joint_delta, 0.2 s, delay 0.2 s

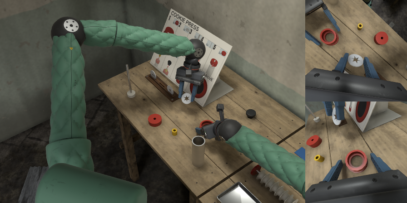R joints 97 9 -104 100 -105 28 -155, 685 356 27, 15 75 -65, 98 -20 0, 84. L joints -37 126 21 99 134 -81 46, 680 496 95, -34 -19 -92, -49 87 0, 46. Torso joints 485. Base. Camera 34 -368 1117, 35 63 -69, 84 -54 -7

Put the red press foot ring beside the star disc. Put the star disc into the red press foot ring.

R510516503519505504501500 L424534539490653507582495 B500500500
